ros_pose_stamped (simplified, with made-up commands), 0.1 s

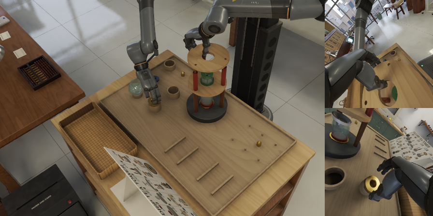R 615 39 100, 1 2 -100, 25 97 2, 71, tips 17 3 124, 28 91 125, 6 90 125, -13 40 67. L 432 144 329, 1 0 -100, -13 99 0, 51, tips 17 -12 124, 27 -80 125, 6 -80 124, -14 -43 56. Base. Camera 1092 943 1173, -33 -57 -75, -81 58 -9
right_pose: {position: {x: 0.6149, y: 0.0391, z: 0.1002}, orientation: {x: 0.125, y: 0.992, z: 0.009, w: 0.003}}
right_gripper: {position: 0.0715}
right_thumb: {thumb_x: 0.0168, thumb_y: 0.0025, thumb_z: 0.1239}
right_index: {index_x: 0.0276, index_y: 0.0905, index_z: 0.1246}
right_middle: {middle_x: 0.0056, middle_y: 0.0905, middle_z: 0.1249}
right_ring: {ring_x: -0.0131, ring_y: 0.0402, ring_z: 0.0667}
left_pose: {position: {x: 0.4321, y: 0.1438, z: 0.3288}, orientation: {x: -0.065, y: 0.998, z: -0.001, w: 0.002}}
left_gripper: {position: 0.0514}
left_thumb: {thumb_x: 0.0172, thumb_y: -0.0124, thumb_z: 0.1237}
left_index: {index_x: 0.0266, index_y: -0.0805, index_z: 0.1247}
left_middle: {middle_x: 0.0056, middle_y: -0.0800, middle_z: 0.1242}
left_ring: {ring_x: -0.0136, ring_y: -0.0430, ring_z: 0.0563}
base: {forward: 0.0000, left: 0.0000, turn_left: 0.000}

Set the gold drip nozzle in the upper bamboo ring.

right_pose: {position: {x: 0.6148, y: 0.0391, z: 0.1003}, orientation: {x: 0.125, y: 0.992, z: 0.009, w: 0.003}}
right_thumb: {thumb_x: 0.0170, thumb_y: 0.0026, thumb_z: 0.1239}
right_index: {index_x: 0.0274, index_y: 0.0906, index_z: 0.1246}
right_middle: {middle_x: 0.0056, middle_y: 0.0907, middle_z: 0.1249}
right_ring: {ring_x: -0.0132, ring_y: 0.0405, ring_z: 0.0659}
left_pose: {position: {x: 0.4316, y: 0.1430, z: 0.3246}, orientation: {x: -0.065, y: 0.998, z: 0.002, w: 0.004}}
left_gripper: {position: 0.0367}
left_thumb: {thumb_x: 0.0203, thumb_y: -0.0493, thumb_z: 0.1138}
left_index: {index_x: 0.0247, index_y: -0.0602, index_z: 0.1210}
left_middle: {middle_x: 0.0056, middle_y: -0.0619, middle_z: 0.1192}
left_ring: {ring_x: -0.0135, ring_y: -0.0431, ring_z: 0.0564}
base: {forward: 0.0001, left: 0.0000, turn_left: 0.000}
